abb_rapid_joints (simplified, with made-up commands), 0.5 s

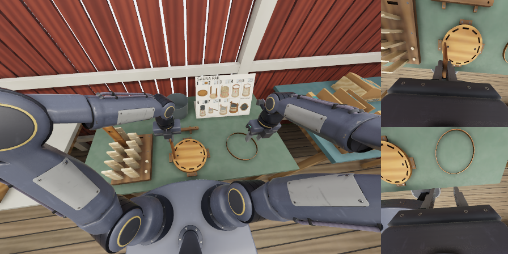R joints 0 -6 -15 122 -24 61 -4, 298 -336 259, 0 0 -100, 0 -100 0, 45. L joints -29 25 5 112 -23 57 49, 358 47 236, 0 0 -100, 0 -100 0, 9. Torso joints 528. Base. Camera 43 -10 771, 57 -7 -82, -13 -99 0
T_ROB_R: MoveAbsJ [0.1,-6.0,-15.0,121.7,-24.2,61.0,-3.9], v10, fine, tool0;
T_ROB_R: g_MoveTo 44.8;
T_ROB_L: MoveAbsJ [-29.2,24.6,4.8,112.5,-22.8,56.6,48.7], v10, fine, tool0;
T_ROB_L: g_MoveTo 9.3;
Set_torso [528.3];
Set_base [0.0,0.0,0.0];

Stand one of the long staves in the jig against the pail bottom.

T_ROB_L: MoveAbsJ [-29.1,25.5,4.6,113.2,-23.2,55.0,49.1], v20, fine, tool0;
T_ROB_L: g_MoveTo 0.0;
